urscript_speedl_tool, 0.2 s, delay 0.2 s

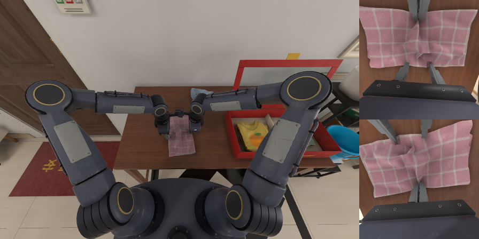R 60 636 377, -12 99 0, 0 0 100, 2. L -62 631 365, 12 99 0, 0 0 -100, 53. Base. Head 0 54. Camera 650, 0 81 58, 100 0 0

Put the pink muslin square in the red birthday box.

speedl(in_tool([0.000, 0.000, 0.000, 0.00, 0.00, 0.00]), a=5) # right
rq_move(255) # right
speedl(in_tool([-0.002, 0.003, 0.009, 0.00, 0.00, 0.00]), a=5) # left
rq_move(132) # left
set_base([0.000, 0.000, 0.00])
set_head([0.00, 0.00])
